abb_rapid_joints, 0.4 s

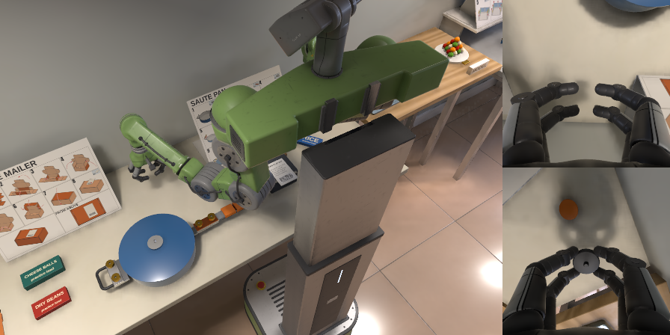R joints 20 35 12 52 137 122 146, 601 -383 876, 0 -1 -100, 89 -46 0, 21, tips 19 -18 146, 18 19 146, -18 18 146, -18 -18 146. L joints 30 -8 59 65 122 148 5, 457 409 942, 4 0 -100, -7 100 0, 21, tips 18 19 130, 18 -18 130, -18 -17 130, -18 18 130. Torso joints 758. Base. Camera -526 464 2041, 58 -28 -77, -47 -88 -3
T_ROB_R: MoveAbsJ [19.5,34.6,12.2,52.2,137.3,122.4,145.5], vmax, fine, tool0;
T_ROB_R: g_MoveTo 21.2;
T_ROB_R: Set_thumb [18.9,-18.5,146.1];
T_ROB_R: Set_index [18.4,18.7,146.1];
T_ROB_R: Set_middle [-18.4,18.0,145.8];
T_ROB_R: Set_ring [-18.4,-17.9,146.2];
T_ROB_L: MoveAbsJ [30.2,-8.3,58.7,64.5,121.5,147.6,4.5], vmax, fine, tool0;
T_ROB_L: g_MoveTo 20.6;
T_ROB_L: Set_thumb [17.9,18.7,130.4];
T_ROB_L: Set_index [18.4,-18.0,130.5];
T_ROB_L: Set_middle [-18.4,-17.4,130.1];
T_ROB_L: Set_ring [-18.4,18.0,130.4];
Set_torso [758.3];
Set_base [0.0,0.0,0.0];

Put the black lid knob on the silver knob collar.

T_ROB_R: MoveAbsJ [19.5,34.5,13.4,52.5,135.8,124.9,144.0], vmax, fine, tool0;
T_ROB_R: g_MoveTo 6.5;
T_ROB_R: Set_thumb [18.7,-11.3,143.7];
T_ROB_R: Set_index [18.4,6.6,142.0];
T_ROB_R: Set_middle [-18.4,8.3,142.7];
T_ROB_R: Set_ring [-18.4,-5.9,141.9];
T_ROB_L: g_MoveTo 20.8;
T_ROB_L: Set_thumb [17.9,18.6,130.4];
T_ROB_L: Set_index [18.4,-18.4,130.4];
T_ROB_L: Set_middle [-18.4,-17.5,130.1];
T_ROB_L: Set_ring [-18.4,18.1,130.3];
Set_base [-0.2,0.2,0.0];
